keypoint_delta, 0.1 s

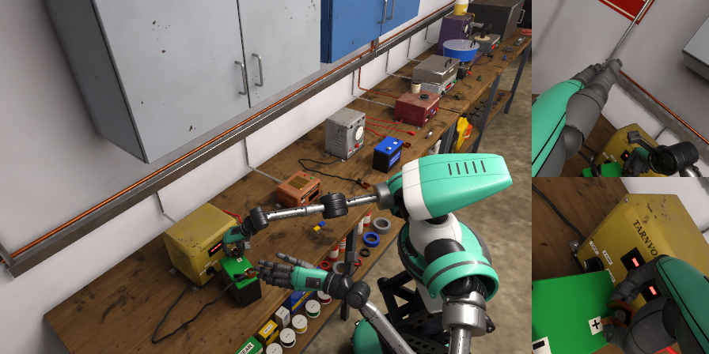R -198 1049 926, -1 100 6, -97 -2 23, 23, tips 15 27 124, 22 63 125, 8 65 125, -11 43 56, -22 42 51. L -1 822 710, -42 18 89, 89 25 38, 30, tips 56 -104 75, 27 -144 97, 5 -153 102, -17 -145 97, -39 -120 89. Camera 1197, -5 60 80, 100 8 0

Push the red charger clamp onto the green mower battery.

R499508500487500503516501496t505539482i498476490m498481491r500500500l500500500 L499500500504502501496500498i500500499m499500500r500500500l499497496
